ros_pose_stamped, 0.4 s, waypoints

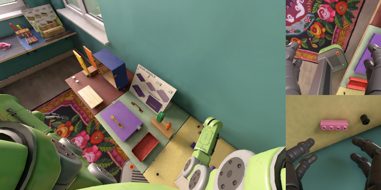R 401 -492 77, 14 -40 -91, 95 32 0, 70, tips 18 -43 147, 18 43 146, -18 43 147, -18 -43 146. L 269 551 328, 0 0 -100, 90 -44 0, 126, tips 18 74 147, 18 -74 147, -18 -74 147, -18 74 147. Base. Camera 104 6 955, 56 4 -82, 8 -100 0
right_pose: {position: {x: 0.4006, y: -0.4919, z: 0.0767}, orientation: {x: 0.567, y: 0.795, z: -0.127, w: 0.176}}
right_gripper: {position: 0.0704}
right_thumb: {thumb_x: 0.0181, thumb_y: -0.0434, thumb_z: 0.1467}
right_index: {index_x: 0.0184, index_y: 0.0430, index_z: 0.1463}
right_middle: {middle_x: -0.0184, middle_y: 0.0431, middle_z: 0.1466}
right_ring: {ring_x: -0.0184, ring_y: -0.0427, ring_z: 0.1461}
left_pose: {position: {x: 0.2692, y: 0.5506, z: 0.3278}, orientation: {x: 0.849, y: 0.529, z: -0.001, w: 0.000}}
left_gripper: {position: 0.1261}
left_thumb: {thumb_x: 0.0184, thumb_y: 0.0740, thumb_z: 0.1466}
left_index: {index_x: 0.0184, index_y: -0.0741, index_z: 0.1465}
left_middle: {middle_x: -0.0184, middle_y: -0.0741, middle_z: 0.1465}
left_ring: {ring_x: -0.0184, ring_y: 0.0741, ring_z: 0.1465}
base: {forward: 0.0000, left: 0.0000, turn_left: 0.000}

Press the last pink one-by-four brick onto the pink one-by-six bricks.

right_pose: {position: {x: 0.4023, y: -0.4908, z: 0.0723}, orientation: {x: 0.583, y: 0.781, z: -0.132, w: 0.183}}
right_thumb: {thumb_x: 0.0181, thumb_y: -0.0428, thumb_z: 0.1467}
right_index: {index_x: 0.0184, index_y: 0.0432, index_z: 0.1462}
right_middle: {middle_x: -0.0184, middle_y: 0.0431, middle_z: 0.1464}
right_ring: {ring_x: -0.0184, ring_y: -0.0430, ring_z: 0.1461}
left_pose: {position: {x: 0.2682, y: 0.5499, z: 0.3284}, orientation: {x: 0.853, y: 0.523, z: 0.001, w: 0.002}}
base: {forward: 0.0002, left: 0.0001, turn_left: 0.000}
